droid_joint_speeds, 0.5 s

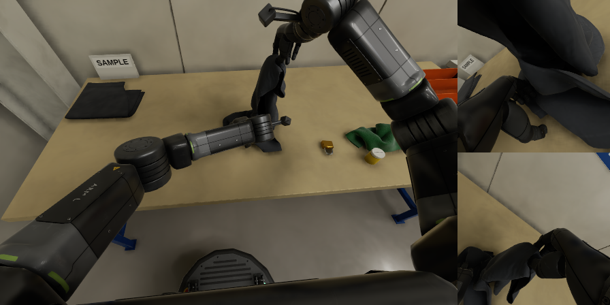R joints 77 37 -51 96 46 -90 42, 591 -199 299, 13 0 -99, 99 1 13, 0, tips 21 52 120, 20 69 124, 3 54 126, -13 57 121, -27 59 110. L joints 67 -9 -87 61 22 -82 91, 554 -107 23, 10 3 -99, -96 -26 -10, 56, tips 15 -12 124, 21 -83 125, 4 -83 125, -12 -83 122, -28 -85 109. Torso joints 304. Base. Head -5 52. Camera 84 -9 585, 58 -5 -81, -9 -100 0

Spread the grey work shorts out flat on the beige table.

[0.00, 0.00, 0.00, 0.00, 0.00, 0.00, 0.00, 1.00, 0.000, 0.000, 0.000, 0.000, 0.000, 0.000, 0.000, 0.000, 0.000, 0.000, 0.000, 0.000, 0.000, 0.000, 0.000, -0.02, -0.01, -0.01, -0.03, -0.01, 0.02, 0.00, 0.42, 0.000, 0.000, 0.000, 0.000, 0.000, 0.000, 0.000, 0.000, 0.000, 0.000, 0.000, 0.000, 0.000, 0.000, 0.000, 0.000, 0.000, 0.000, 0.000, 0.00, 0.00]
